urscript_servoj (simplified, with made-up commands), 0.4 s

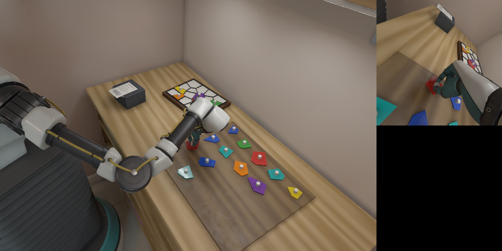R joints 26 65 86 97 -90 -62, 451 -483 37, 0 0 -100, 45 89 0, 2, tips 15 35 125, 16 60 126, 7 44 69, -10 40 61, -21 40 55. Torso joints 233. Base. Camera -162 -820 772, 63 37 -68, 54 -84 4
servoj([0.4541, 1.1344, 1.5081, 1.6962, -1.5741, -1.0804])
rq_move(251)
set_thumb([0.015, 0.035, 0.125])
set_index([0.016, 0.060, 0.126])
set_middle([0.007, 0.044, 0.069])
set_ring([-0.010, 0.040, 0.061])
set_little([-0.021, 0.040, 0.055])
set_torso([0.233])
set_base([0.000, 0.000, 0.0000])

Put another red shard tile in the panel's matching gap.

servoj([0.6020, 1.0129, 1.6320, 1.5230, -1.6225, -0.7544])
rq_move(255)
set_thumb([0.015, 0.042, 0.124])
set_index([0.017, 0.054, 0.124])
set_middle([0.006, 0.044, 0.069])
set_ring([-0.010, 0.040, 0.062])
set_base([0.000, 0.000, -0.0001])
